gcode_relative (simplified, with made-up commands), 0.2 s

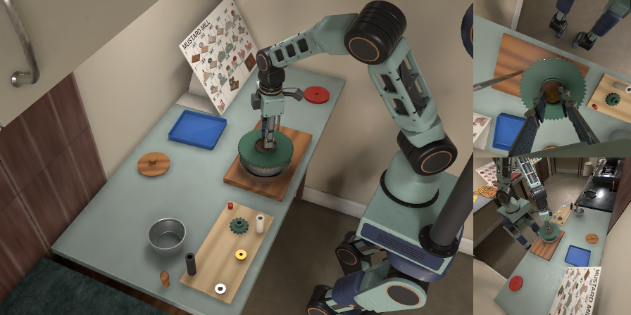R 457 3 147, 0 0 -100, -70 72 0, 29. Base. Camera 12 888 1070, 37 -59 -72, -85 -53 0

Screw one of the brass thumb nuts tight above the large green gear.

G91 G1 X0.0 Y0.0 Z0.0 A0.0 B0.1 C-19.9 S0.0
